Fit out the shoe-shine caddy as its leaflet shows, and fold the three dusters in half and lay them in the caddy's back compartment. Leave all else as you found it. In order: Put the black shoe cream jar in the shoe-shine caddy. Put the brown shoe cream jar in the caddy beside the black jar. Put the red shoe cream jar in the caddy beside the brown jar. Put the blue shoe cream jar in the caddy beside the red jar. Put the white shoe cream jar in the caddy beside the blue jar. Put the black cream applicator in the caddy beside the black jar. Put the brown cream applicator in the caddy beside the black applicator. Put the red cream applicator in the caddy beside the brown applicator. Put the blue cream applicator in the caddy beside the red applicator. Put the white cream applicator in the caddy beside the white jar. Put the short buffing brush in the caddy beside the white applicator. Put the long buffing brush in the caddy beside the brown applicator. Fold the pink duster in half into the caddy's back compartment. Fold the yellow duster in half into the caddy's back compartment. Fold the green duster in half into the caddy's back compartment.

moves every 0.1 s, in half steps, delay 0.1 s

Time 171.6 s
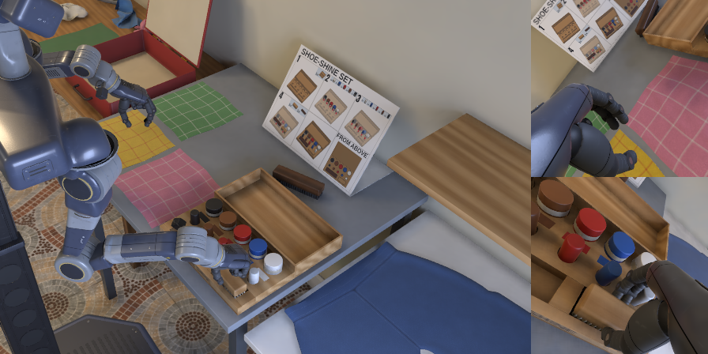C542 R490808498500600500579501561035t516522624i523571625m507572625r490543555l478542551e402785491 L420775610500600500404500473035t515478625i524429626m506428626r490460566l478461560e324747628

R500500498
hold
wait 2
R500500500
hold
hold
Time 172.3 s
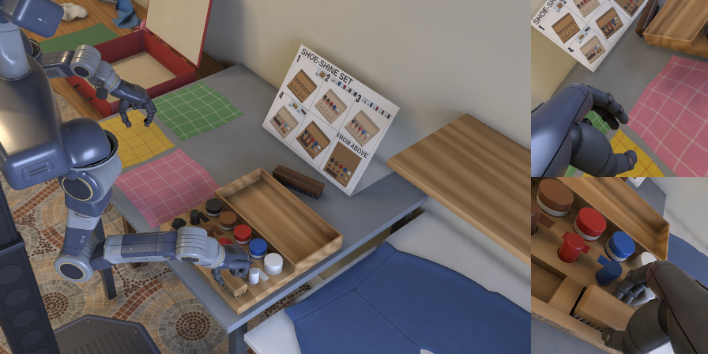C542 R490808498500600499579501561035t515522624i523571625m506572625r490543555l478542551e402785491 L420775610500600500404500473035t515478625i524429625m506428626r490460566l478461560e324747628

hold
R500500498t500510498i500495499m500495499
Rt501500500i500500501m500499500
Rt500499500i500502500m500502500
Rt500498500i500503500m500503500
Rt500497500i500504500m500504500
Rt500496500i500504500m500504500r500499502l500499501
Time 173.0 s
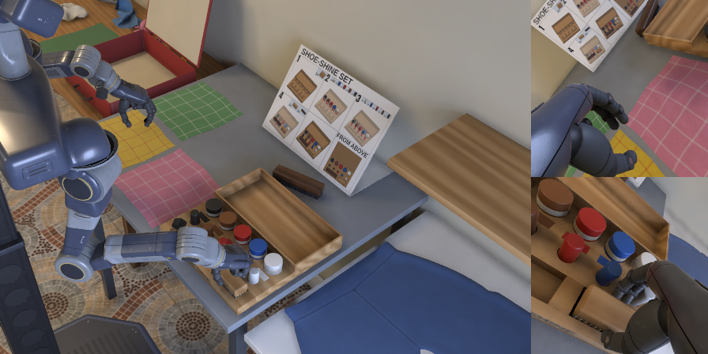C542 R490808498500600500579501561040t515519624i523574626m506574625r490543555l478542551e402785491 L420775610500600500404500473035t515478625i524429625m506428626r490460566l478461560e324747628

Rr500496503l501497503
Rr500499505l501498505
Rr500499504
Rr500500507
R500496498r500499505l500501503
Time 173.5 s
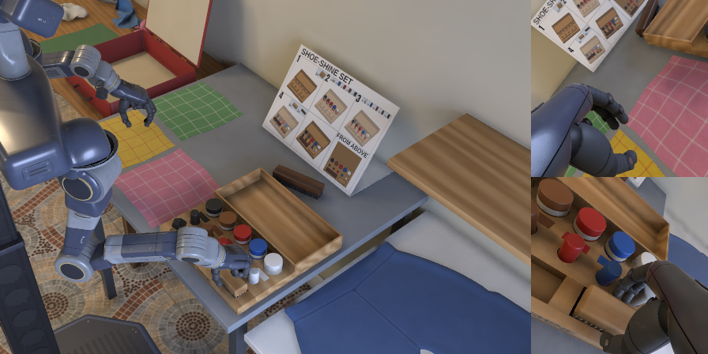C542 R490808498500600500579501561047t515515624i523577626m506577625r490541561l479539555e402785491 L420775610500600500404500473035t515478625i524429625m506428626r490460566l478461560e324747628

R500492498r500500504
R498484498l500500502
R498472498t500501500r500500501l500500501
R500460498
R500450498l500500501
